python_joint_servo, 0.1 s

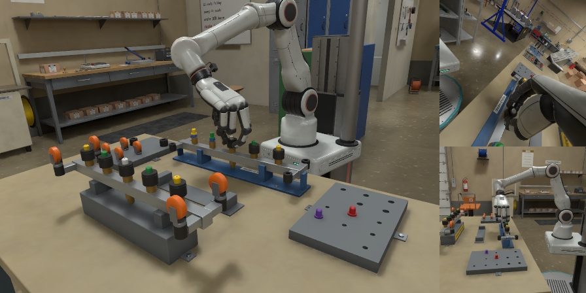R joints 0 15 96 4 101 -147, 525 117 106, -2 0 -100, -29 96 0, 23, tips 21 46 175, 34 90 178, 9 90 177, -14 57 89, -30 57 79. Torso joints 404. Base. Camera 1085 815 402, -56 -76 -33, -79 61 -5
arm.servo_j([0.008, 0.260, 1.673, 0.066, 1.766, -2.561])
arm.gripper.move(0.023)
arm.move_thumb(0.021, 0.046, 0.175)
arm.move_index(0.034, 0.090, 0.178)
arm.move_middle(0.009, 0.090, 0.177)
arm.move_ring(-0.014, 0.057, 0.089)
arm.move_little(-0.030, 0.057, 0.079)
torso.move(0.404)
base.move(0.000, 0.000, 0.000)

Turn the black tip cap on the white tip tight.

arm.servo_j([0.037, 0.118, 1.847, 0.265, 1.465, -2.209])
arm.gripper.move(0.008)
arm.move_thumb(0.023, 0.057, 0.172)
arm.move_index(0.032, 0.081, 0.176)
arm.move_middle(0.008, 0.083, 0.175)
arm.move_ring(-0.014, 0.057, 0.085)
arm.move_little(-0.029, 0.058, 0.077)
